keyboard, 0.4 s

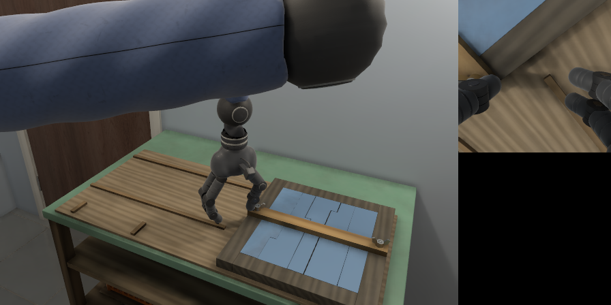R 17 574 781, 1 100 0, -92 1 -39, 71, tips 0 -48 175, 15 45 177, -15 46 177. Base. Camera 648, 1 47 88, 100 -1 0

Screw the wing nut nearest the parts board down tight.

> d12 w29 x3 thumb 0 1 0
